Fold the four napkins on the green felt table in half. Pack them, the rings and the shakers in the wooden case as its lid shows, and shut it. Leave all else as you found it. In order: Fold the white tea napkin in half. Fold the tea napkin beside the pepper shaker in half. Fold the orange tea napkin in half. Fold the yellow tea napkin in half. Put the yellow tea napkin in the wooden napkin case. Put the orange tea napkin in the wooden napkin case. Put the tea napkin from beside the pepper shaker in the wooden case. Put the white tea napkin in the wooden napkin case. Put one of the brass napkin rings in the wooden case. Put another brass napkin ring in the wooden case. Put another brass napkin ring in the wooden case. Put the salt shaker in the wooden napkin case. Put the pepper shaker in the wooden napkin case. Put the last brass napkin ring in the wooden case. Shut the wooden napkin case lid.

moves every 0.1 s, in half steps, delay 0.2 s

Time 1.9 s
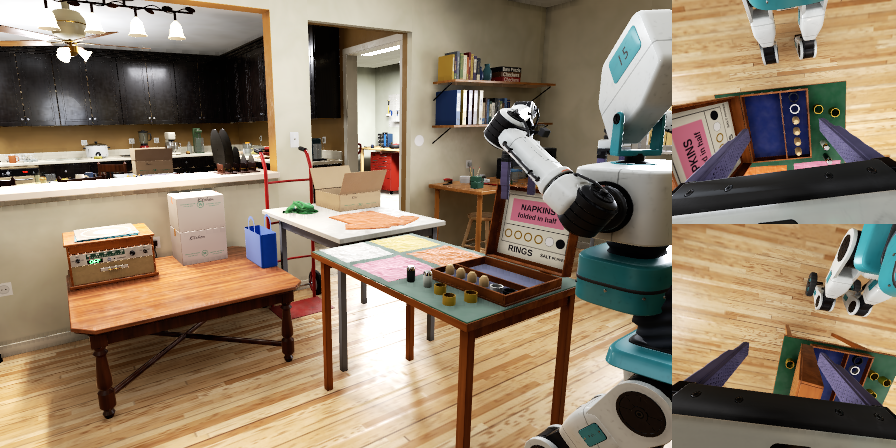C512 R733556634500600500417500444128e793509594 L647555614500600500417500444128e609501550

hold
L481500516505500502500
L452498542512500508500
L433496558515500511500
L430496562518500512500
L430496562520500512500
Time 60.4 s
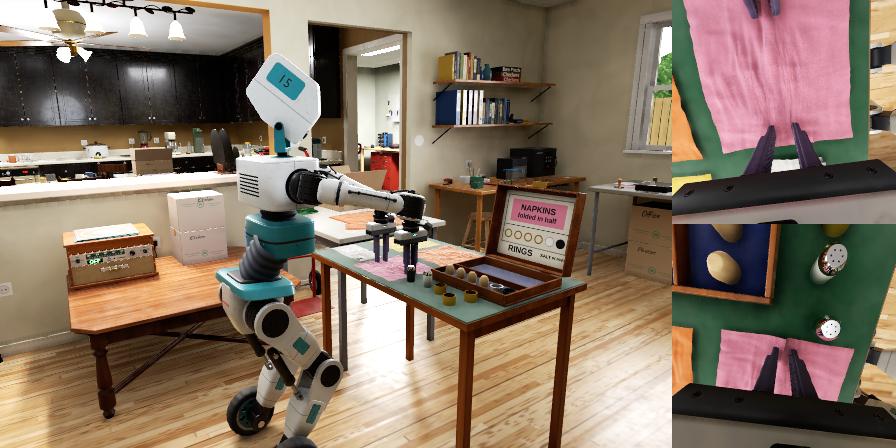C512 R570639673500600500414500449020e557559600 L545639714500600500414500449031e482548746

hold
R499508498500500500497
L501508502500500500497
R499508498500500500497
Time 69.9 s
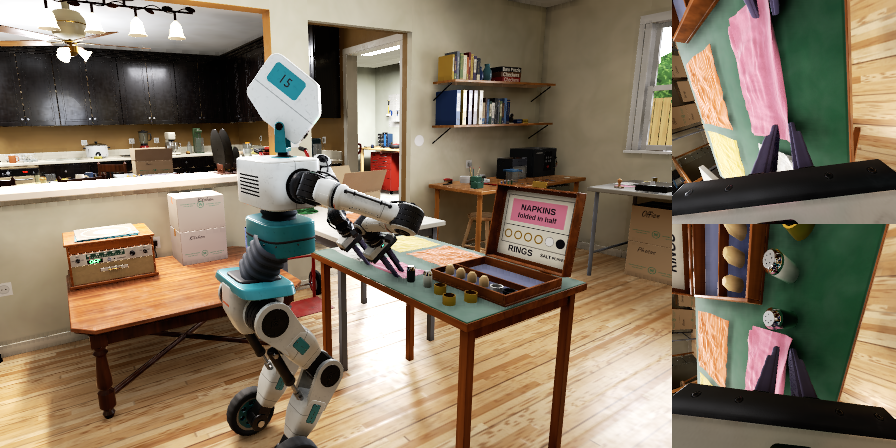C512 R557636666551580530431560459018e551564578 L533636707551580531431559459018e482538745

R483492489494500507500 L484490491495500508500
R484490491495500508500 L484488491495500508500
R490478495492500514500 L490478495494500513500e491472510
R499466498489500517500 L497468499491500516500e485462512
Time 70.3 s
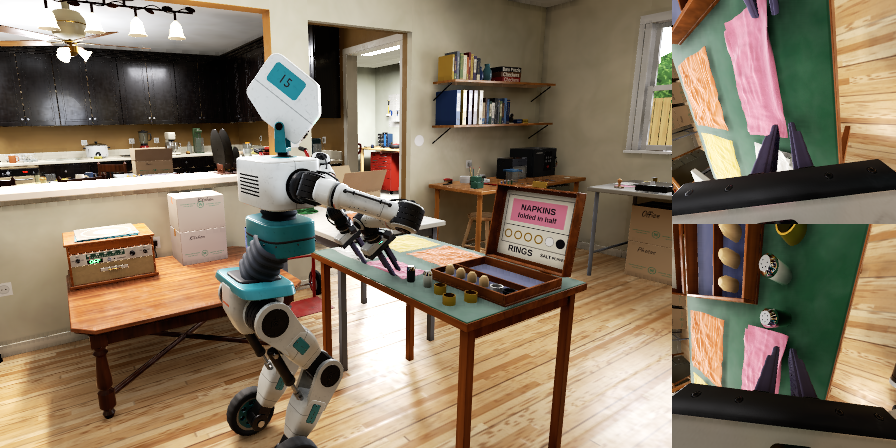C512 R554634664547584527428554457018e551562577 L529634705547584528428554457018e481535747

R502462499489500517500 L502462499488500518500e481468518
R500462500490500519500 L500462500488500520500
R500460500488500520500 L500460500490500519500
R501460504488500520500 L503460501490500519500
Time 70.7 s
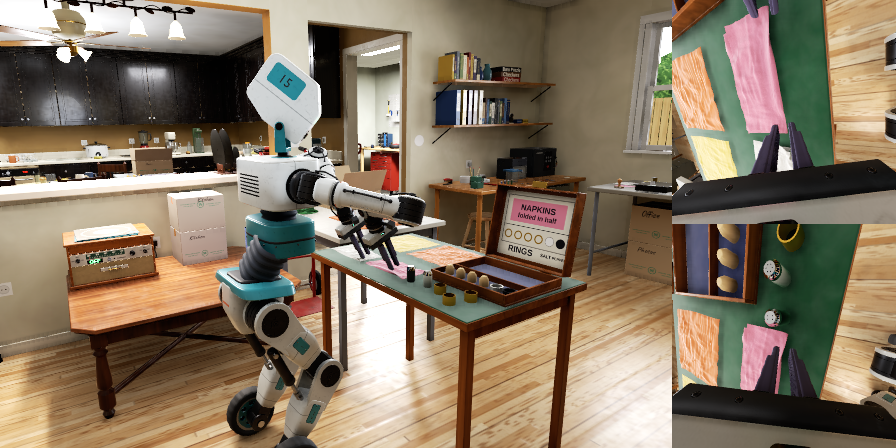C512 R553627663537590522422543454018e552557578 L528627704537590522422543454018e478529750

R517454511489500517500 L517454511488500518500
R533448517489500517500 L531446518489500517500
R537444524489500517500 L539444523489500517500
R539444523489500517500 L541444523489500517500
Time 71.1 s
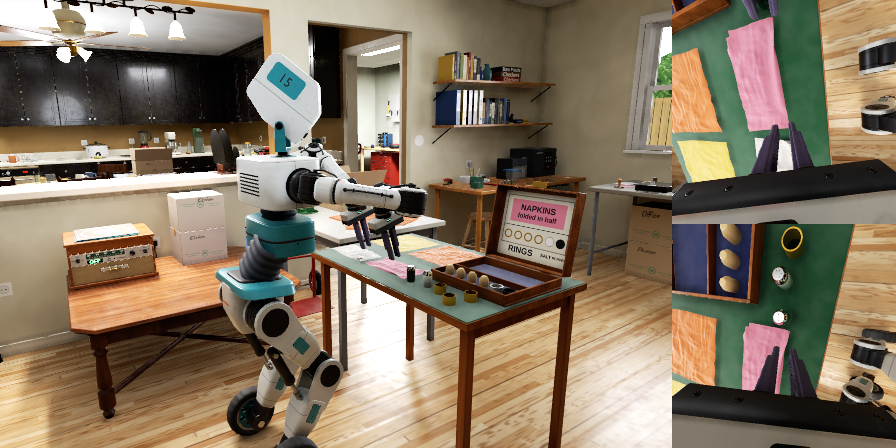C512 R554618664524596514417527451018e554551581 L530618705524596514417527451018e474525753

R539444523489500517500e512466542 L539446523491500516500
R539444523491500516500 L539446523491500516500
R538444522491502514500 L539444523491500516500
R536448520491502514500 L536448520491500516500
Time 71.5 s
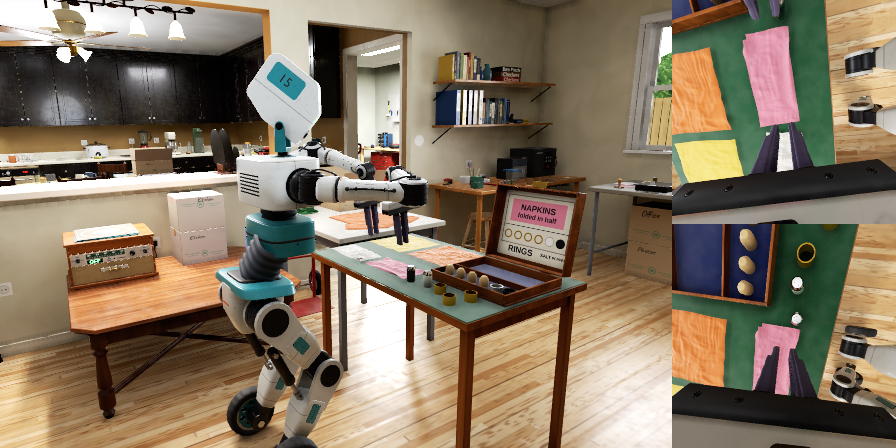C512 R563605669510599506415512449018e557544590 L538605710511599506415512449018e474524753

R522468513495500508500 L522468513
R508490503 L508490505
hold
hold
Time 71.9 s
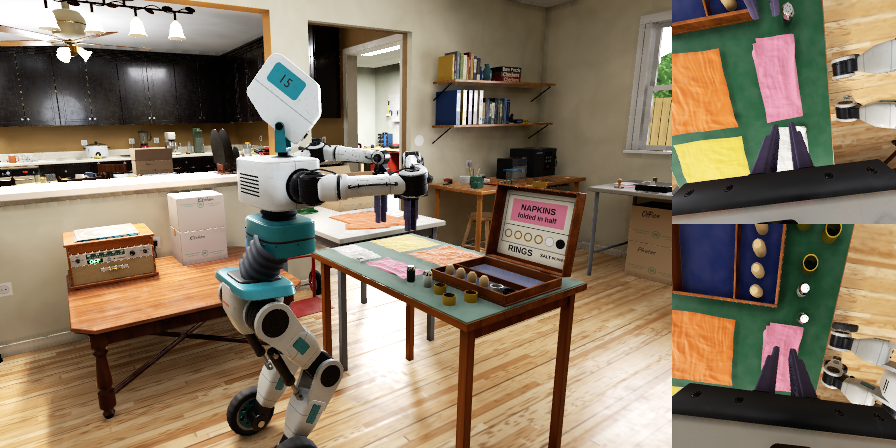C512 R569595673500600500414499449018e558540600 L545595714500600500414500449018e478524748

R501502502500500500500 L501500502500500500500 B501500499
B509500500
B524500501
R503502503 B539500502
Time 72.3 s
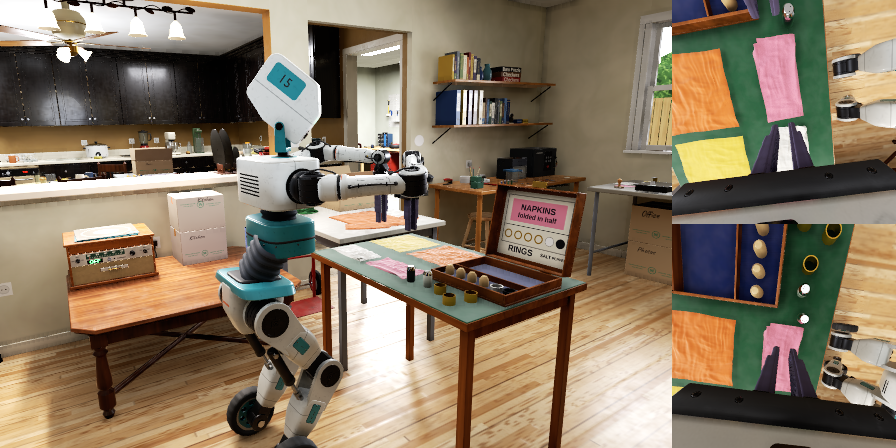C512 R570595673500600500414500449018e558540600 L545595714500600500414500449018e478524748

B549500502
B551500502
B546500502
B536500501
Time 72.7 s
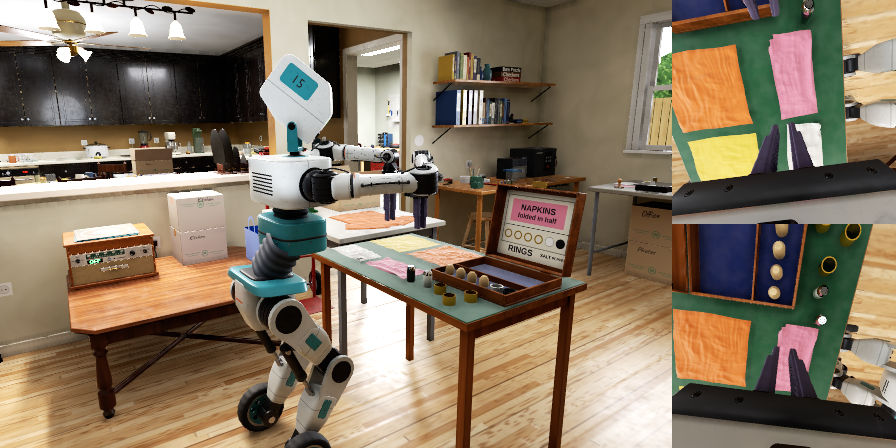C512 R582595682500600500414500449018e571540609 L558595723500600500414500449018e490524756

B521500501
hold
hold
B499500500
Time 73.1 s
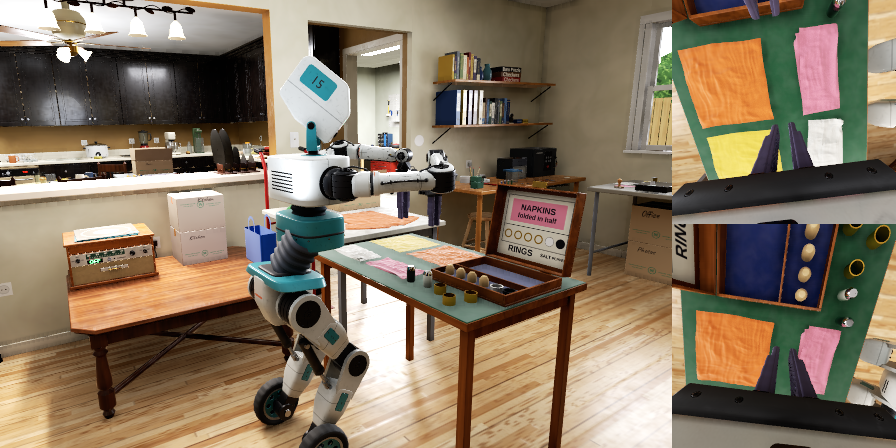C512 R596595692500600500414499448018e585540619 L572595733500600500414500448018e503524765

B502500500
B504500500
B505500500
B506500500
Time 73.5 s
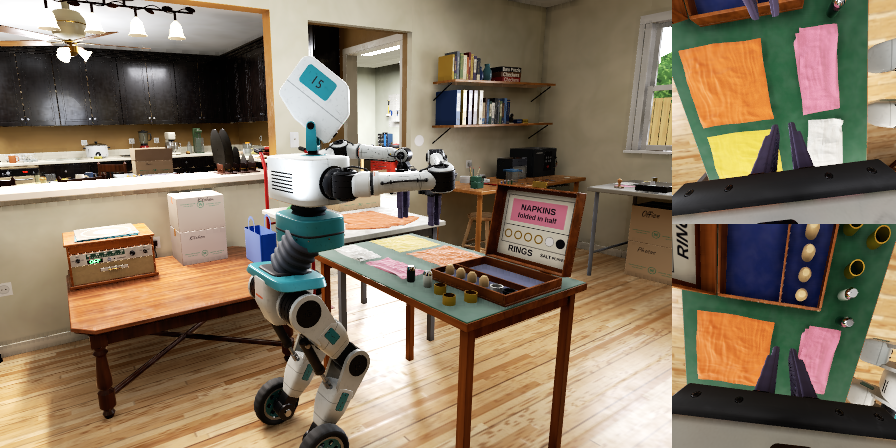C512 R596595692500600500415500448018e585540619 L571595732500600500414500448018e503524765

B507500500
B507500500
B508500500
B508500501
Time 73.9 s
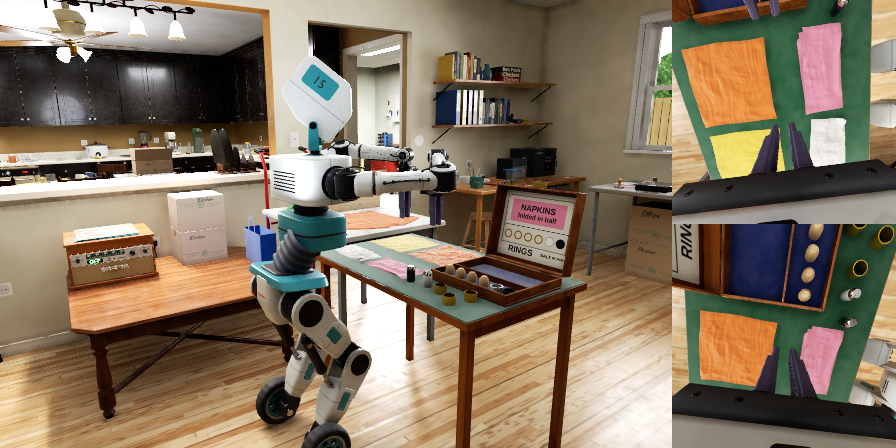C512 R598595693500600500414500448018e587540620 L573595734500600500414500448018e505524766

B509500501
B509500500
B510500500
B510500500
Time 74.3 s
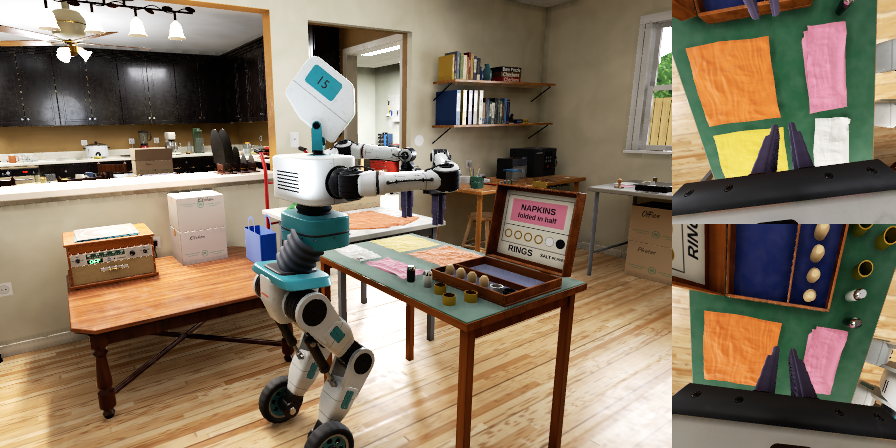C512 R601595695500600500415500448018e590540622 L576595736500600500415500448018e508524769

B510500501
B510500501
B511500500
B511500500
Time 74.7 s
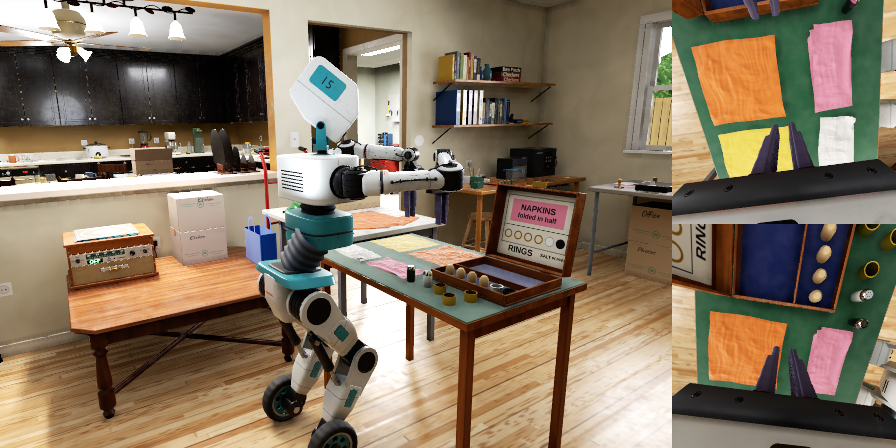C512 R605595698500600500415500448018e595540625 L580595739500600500415500448018e513524772

B511500500
B510500501
B510500501
B510500500
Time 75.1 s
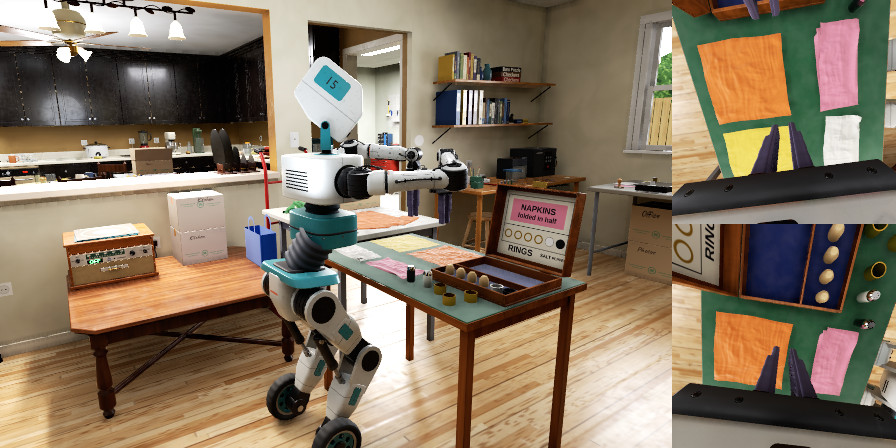C512 R608595701500600500415500448018e598540627 L584595741500600500415500448018e516524774

B510500500
B509500500
B508500501
B508500501
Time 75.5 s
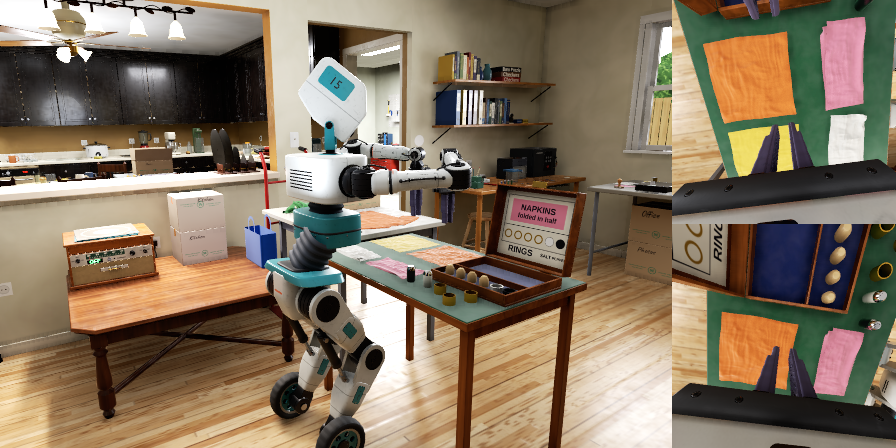C512 R612595703500600500415500448018e602540630 L587595744500600500415500448018e519524776

B508500500
B507500500
B506500500
B505500500
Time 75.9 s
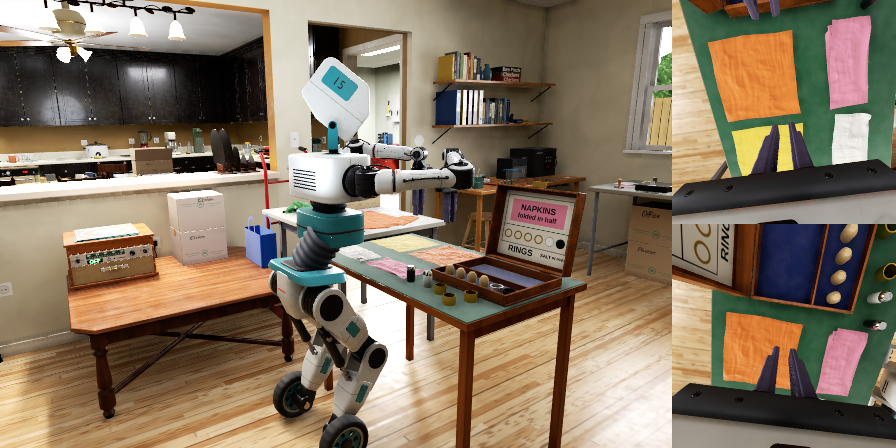C512 R615595705500600500415500448018e605540632 L590595746500600500415500448018e522524778

B504500500
B503500500
B503500500
hold
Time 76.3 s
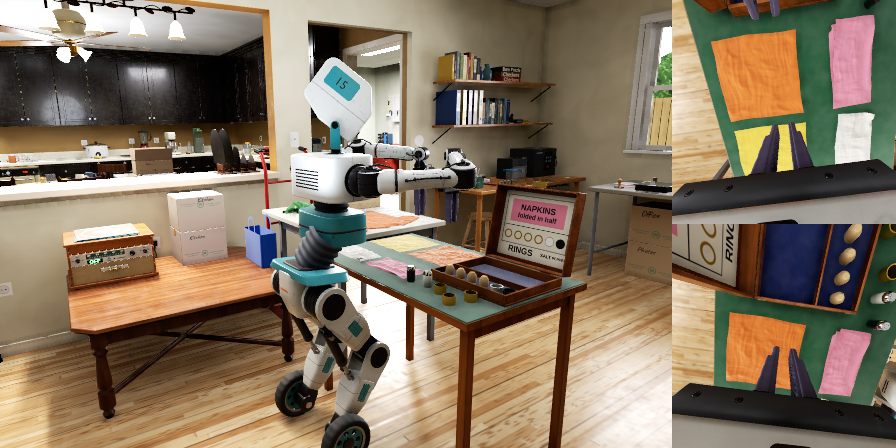C512 R617595707500600500415500448018e607540633 L592595747500600500415500448018e524524779

hold
hold
hold
hold
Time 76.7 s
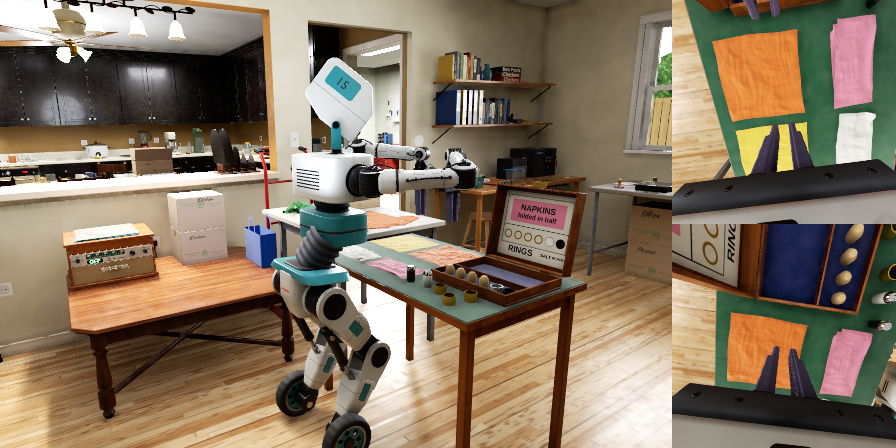C512 R618595707500600500415500448018e607540634 L593595748500600500415500448018e525524780

hold
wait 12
R512534504500500500522 L514534503500500500522
R526568507 L527568509
R533582509 L533582509500502500500
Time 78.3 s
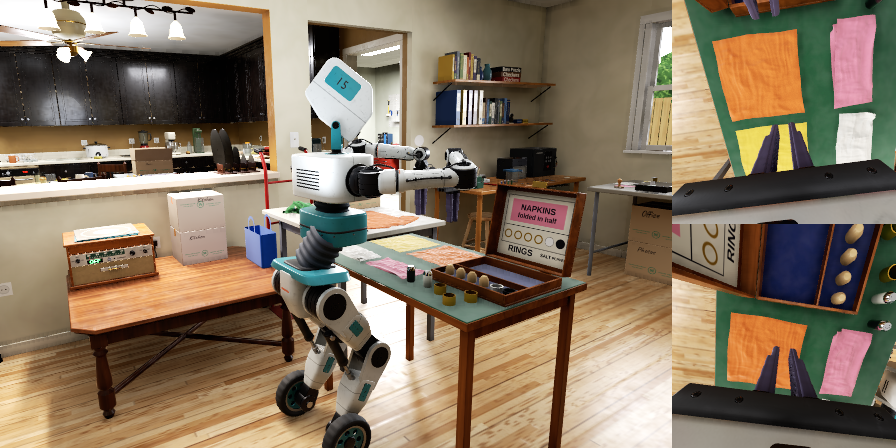C512 R618595707500600500415500448018e607540634 L593595748500600500415500448018e525524780

R531580509500502500500 L533578509
R529578508 L531578509
R531578507 L531580509
R531578507e497528514 L533578509
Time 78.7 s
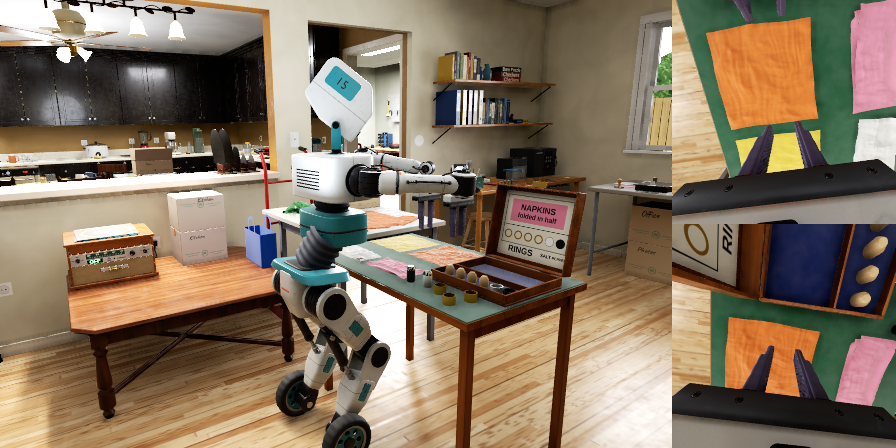C512 R625613709499600499414499448040e607547636 L600613750500600500414500448040e530534776

R529572508502502499500e496522512 L531572507500502500500
R517544506e497516510 L517544506
L507514502
R500500500 L503500501501500497500
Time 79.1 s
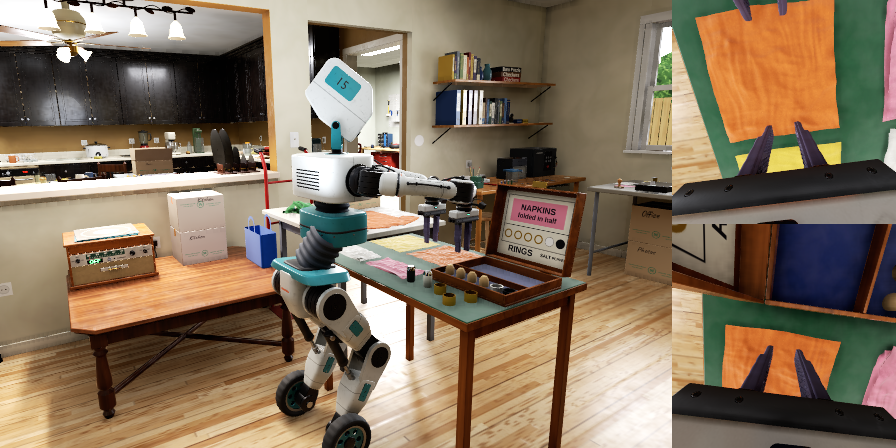C512 R631629711499600500414499449040e607553640 L606629752499600499414499449040e534546767

hold
R500504500 L500504500
R500530500 L500530500
R500554500 L500554500
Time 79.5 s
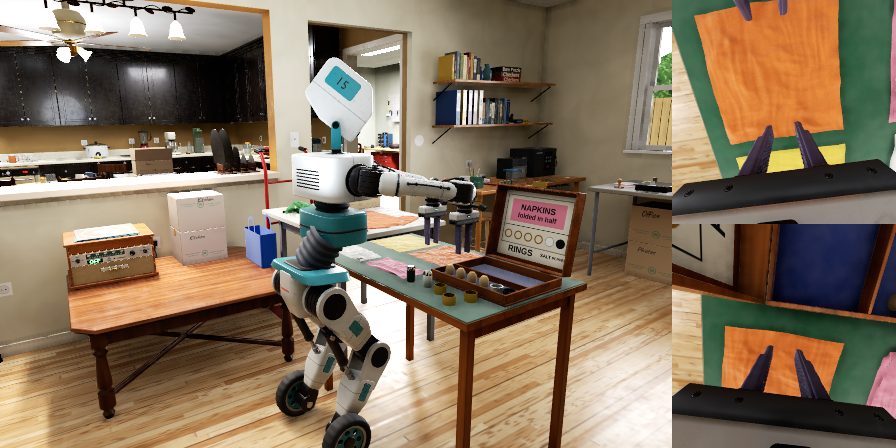C512 R631630711500600500414500449040e607554640 L607630752500600500414500449040e535547766

R500546500 L500544500
R500520500 L500520500
R500506500 L500508500
R500506500 L500506500
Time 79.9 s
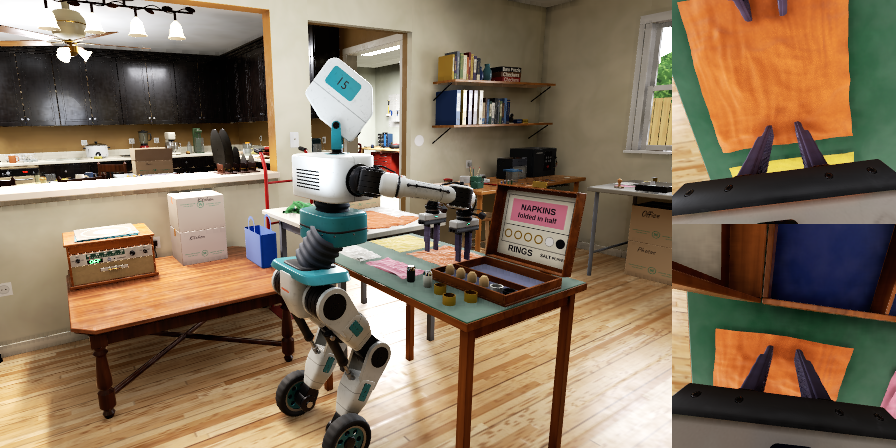C512 R631638711499600500414499449040e606558641 L607638752500600500414500449040e535552764

R500508500 L500506500
R500506500 L500506500
R500506500 L500506500
hold
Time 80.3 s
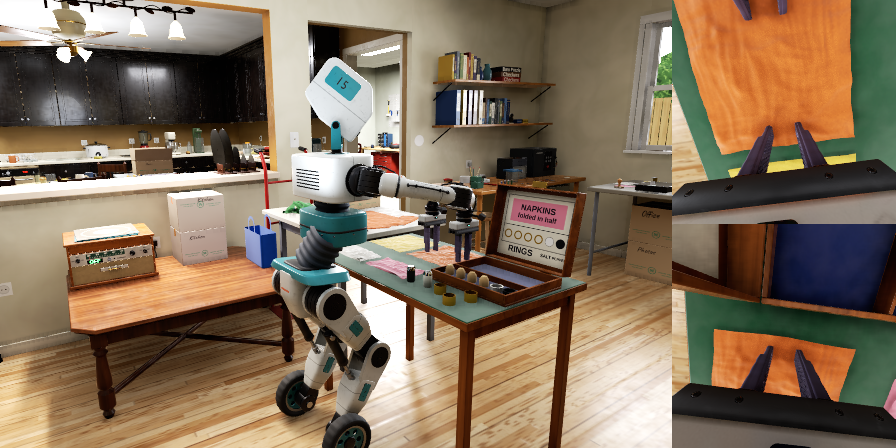C512 R631639711500600500414500449040e606559641 L607639752500600500414500449040e535553764

hold
R500506500500500500497 L500506500500500500497
L500506500500500500496
L500506500500500500508
R500506500500500500508 L500506500500500500497
R500506500500500500497
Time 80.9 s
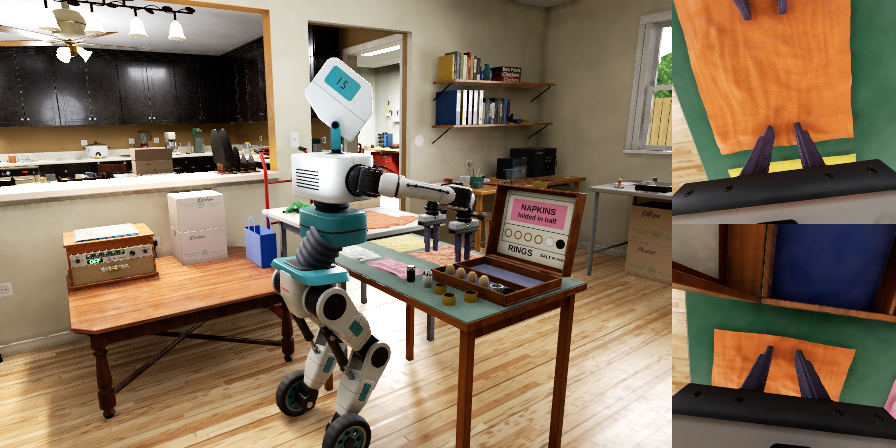C512 R631639711500600500414500449038e606559641 L607639752500600500414500449036e535553764

hold
L500506500
R500506500500500500497 L501506502500500500497
hold
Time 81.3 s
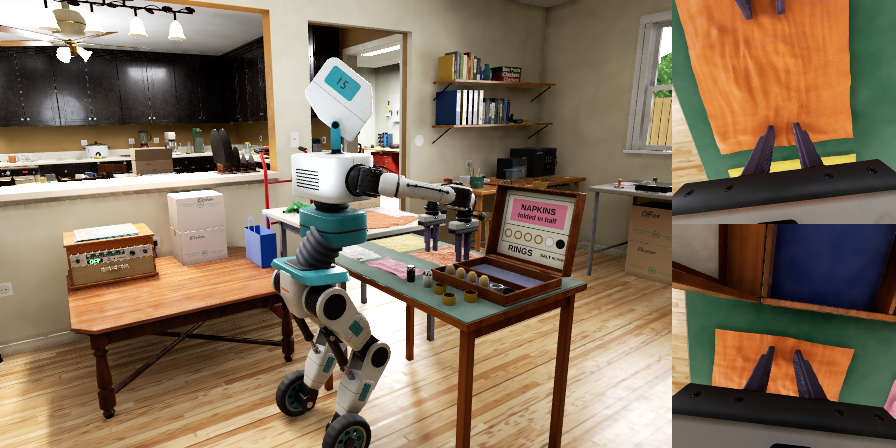C512 R631639711500600500414500449035e606559641 L607639752500600500414500449034e535553764

R500506500500500500497 L500506500500500500497
hold
R500506500500500500497 L501506502500500500497
hold
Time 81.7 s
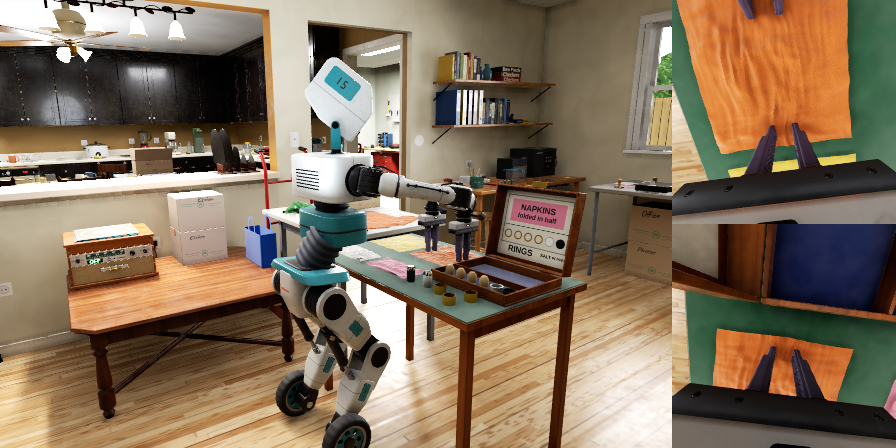C512 R631639711500600500414500449030e606559641 L607639752500600500414500449029e535553764

R500506500500500500497 L501506502500500500497
hold
R500506500500500500497 L500506500500500500497
hold
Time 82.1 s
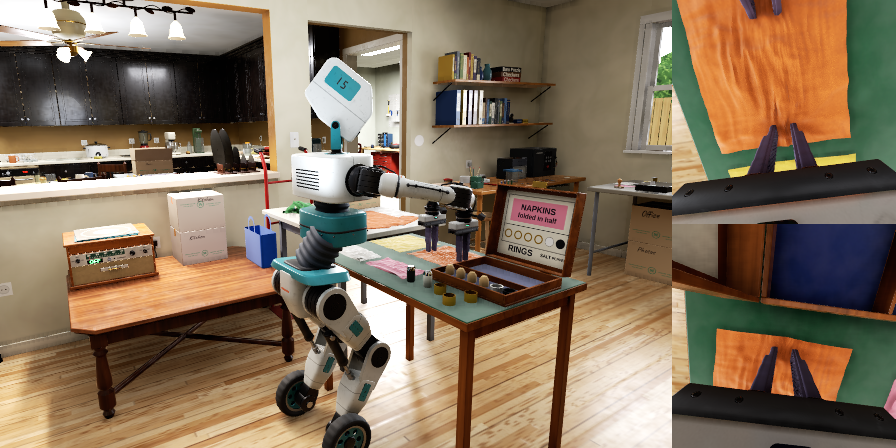C512 R631639711500600500414500449025e606559641 L607639752500600500414500449024e535553764

R502506499500500500497 L501506502500500500497
hold
R502506499500500500497 L501506502500500500497
hold
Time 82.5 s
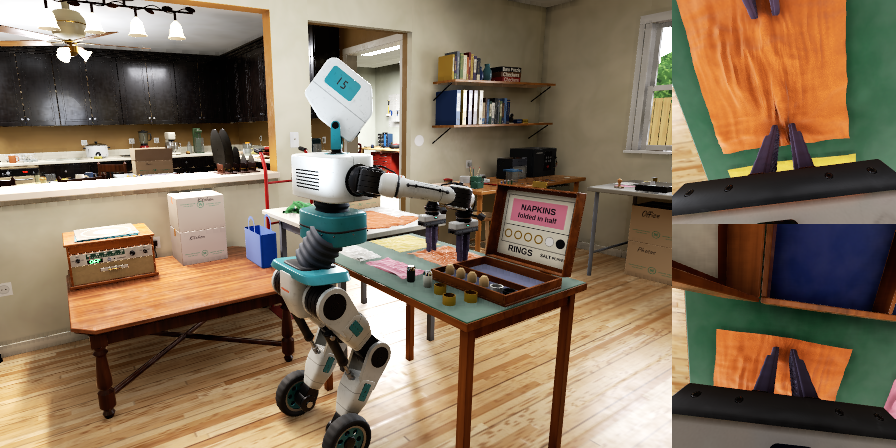C512 R631639711500600500414500449020e606559641 L607639752500600500414500449019e535553764

R500506500500500500497 L501506502500500500497
hold
R502506499500500500497 L501506502500500500497
hold
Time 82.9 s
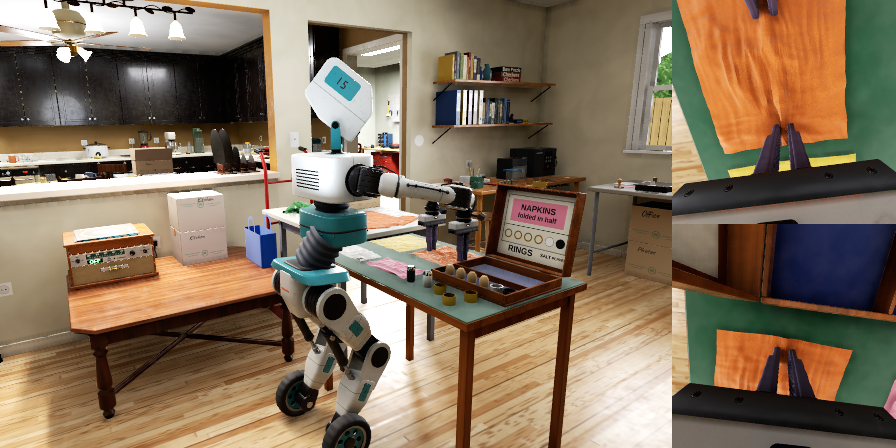C512 R631639711500600500414500449015e606559641 L607639752500600500414500449014e535553764

R502506499500500500497 L501506502500500500497
hold
R502506499500500500497
hold
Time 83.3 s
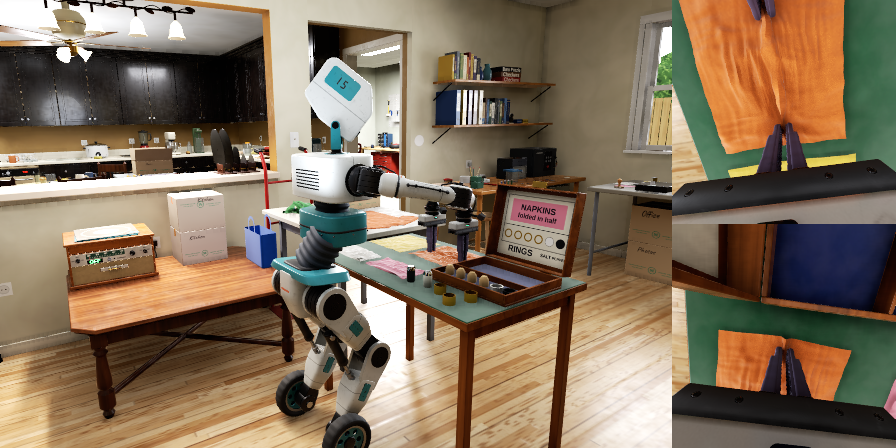C512 R631639711500600500414500449008e606559641 L607639752500600500414500449008e535553764

hold
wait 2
R502506499500500500497 L501506502500500500497
hold
hold
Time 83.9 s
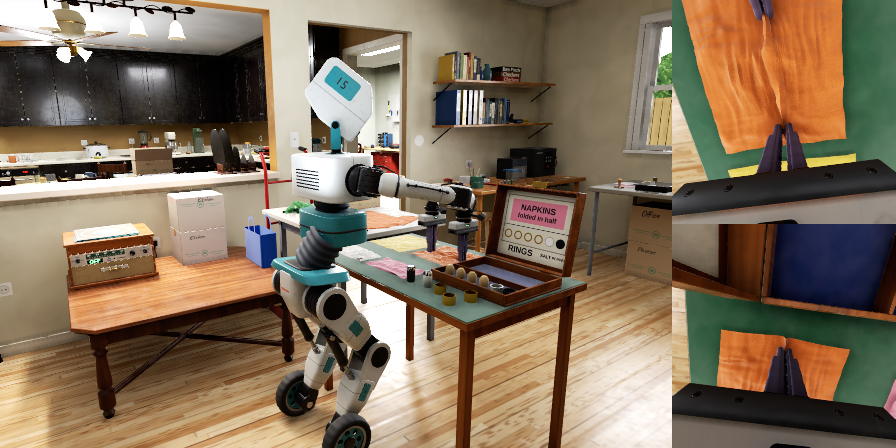C512 R631639711500600500414500449002e606559641 L607639752500600500414500449008e535553764

R501506497500500500504
hold
hold
hold
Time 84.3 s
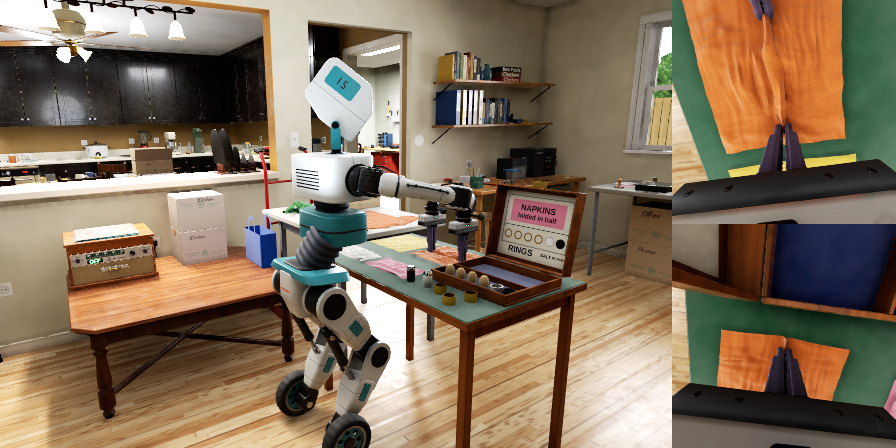C512 R631639711500600501414500449002e606559641 L607639752500600500414500449006e535553764

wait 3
R499486498 L498486501
R497466497 L497466499
R497452497 L496452500500498500497
R497452497 L495452498
R497452497 L495454498501500502500
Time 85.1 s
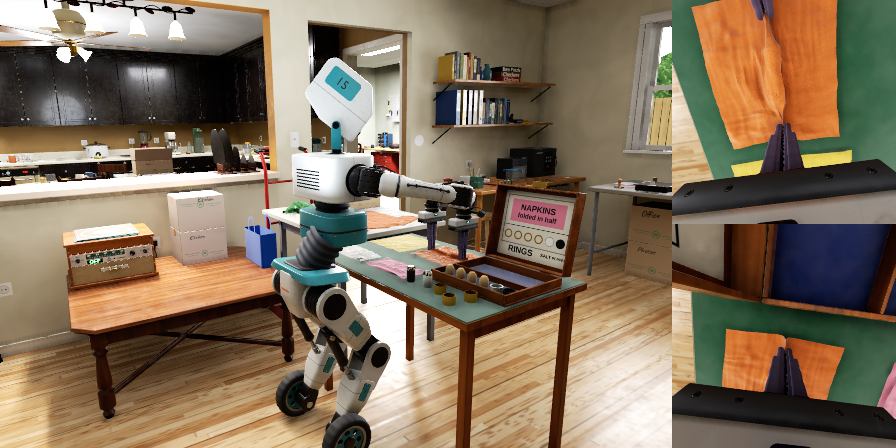C512 R630635711500600501414501449002e606558640 L606635751501600500414500449002e535550766

R496452495 L495454498501500502504
R493454494501500497500e504474488 L492452497503500497500
R492452495503500492500e503474480 L492452497503500492500
R492452495505500492500e501478476 L490452495505500492500
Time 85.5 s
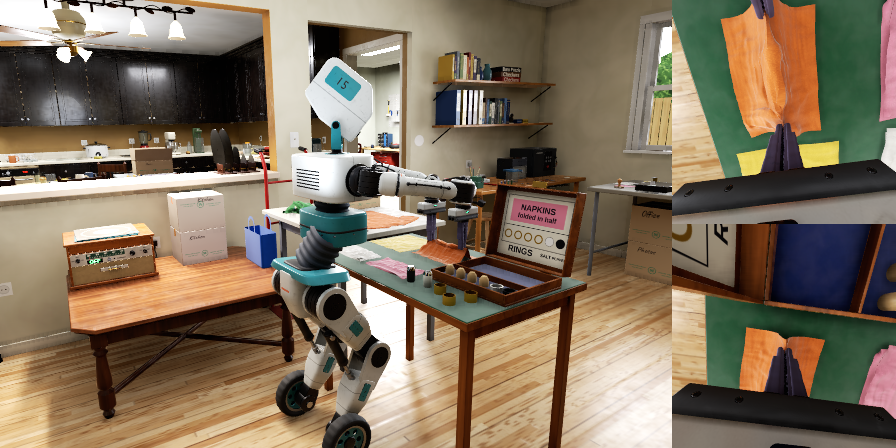C512 R629624710501600501414501449002e607553638 L605624751501600500414501449002e534544769

R492452495505500492500e501480474 L490452495505500492500
R491452493505500492500e501478474 L490452495505500492500
R492456495503500492500 L492454495504500494500e485462512
R496472495 L495470498503500497500
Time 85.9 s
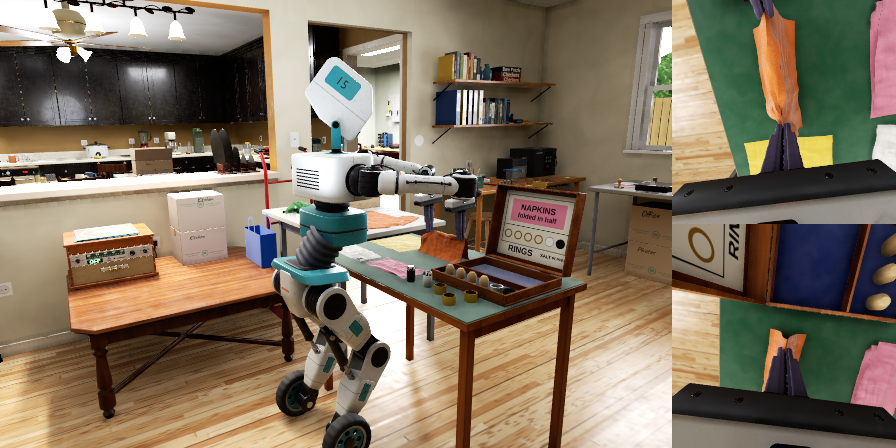C512 R628613709508600505414509449002e607548633 L603614750508600504414509449002e530535775

R499490498 L498492501
R500502500500500500500
hold
hold
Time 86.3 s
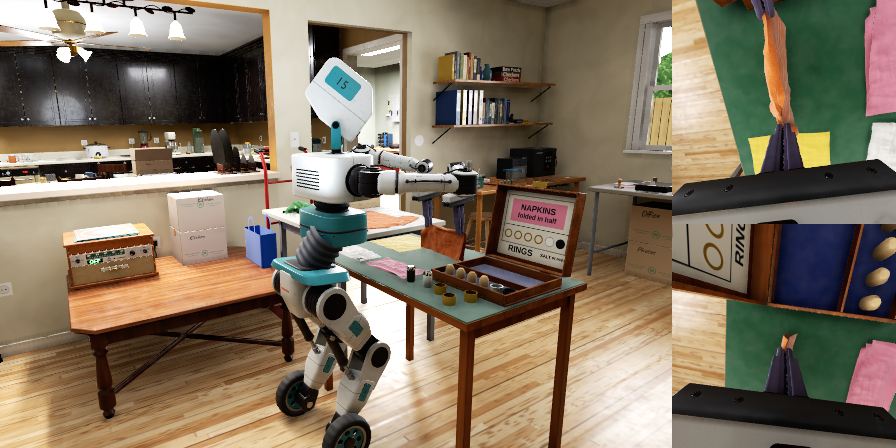C512 R627608708510599506415512449002e607545630 L602608749510599506415512449002e528530777

R502500499
hold
hold
hold
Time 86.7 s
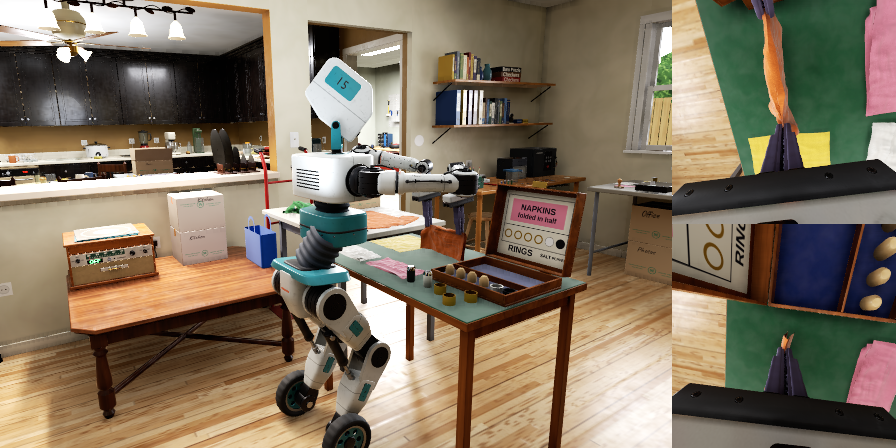C512 R627608708510599506415512449002e607545630 L602608749510599506415512449002e528530777

hold
R497512497501500497500 L495512498501500497500
R492522495502500495500 L490522495502500495500
R489526494504500494500 L490526495504500494500
